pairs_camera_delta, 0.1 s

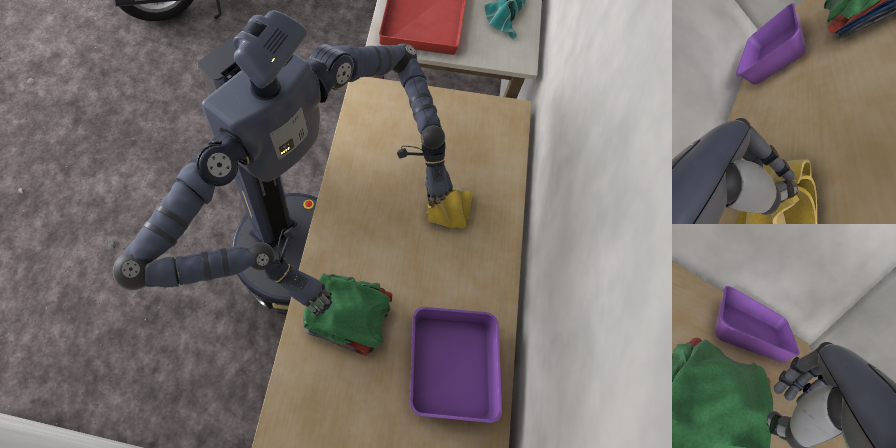R -44 209 1475, 29 56 78, 83 26 -50, 20, tips 15 29 124, 21 65 126, 4 65 125, -13 64 121, -27 66 109. L 310 -75 1739, 4 52 86, -20 -83 51, 0, tips 14 -38 125, 17 -52 126, 6 -45 63, -10 -43 56, -22 -42 51. Base. Camera 2382, -2 -45 -89

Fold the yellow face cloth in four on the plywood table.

R: position x=+0 y=+0 z=+0 grip=-1 thumb thumb_x=+0 thumb_y=-1 thumb_z=+0 index index_x=+0 index_y=+0 index_z=+0 middle middle_x=+0 middle_y=+0 middle_z=+0 ring ring_x=+0 ring_y=+0 ring_z=+0 little little_x=+0 little_y=+0 little_z=+0 | L: position x=+8 y=-6 z=-5 rotation rx=-0.4 ry=+0.5 rz=+0.3 thumb thumb_x=+6 thumb_y=-36 thumb_z=-19 index index_x=+8 index_y=+36 index_z=-21 middle middle_x=+0 middle_y=+0 middle_z=+0 ring ring_x=+0 ring_y=+0 ring_z=+0 little little_x=+1 little_y=+1 little_z=+0 | base forward=+0 left=+0 turn_left=+0.0
